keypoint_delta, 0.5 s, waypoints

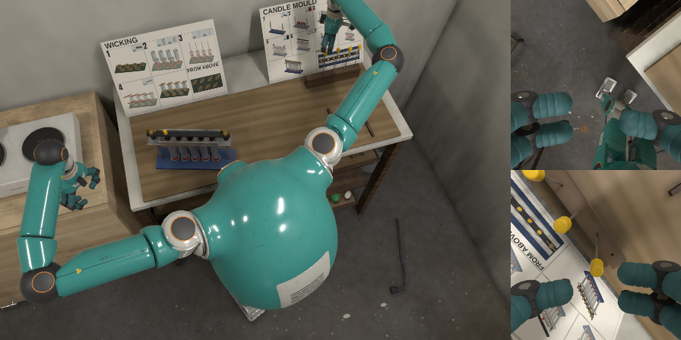R 252 1118 1122, -1 100 0, -28 0 -96, 30, tips 0 -25 129, 12 23 131, -12 23 131. L -507 1069 497, 0 100 0, 46 0 89, 32, tips 0 25 129, 12 -24 131, -12 -24 131. Base. Camera 2193, -2 88 47, 100 2 0

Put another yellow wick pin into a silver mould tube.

R497540502498499497500500506t500500500i500500500m500500500 L500500500t500501500i500500500m500499500 B500500500
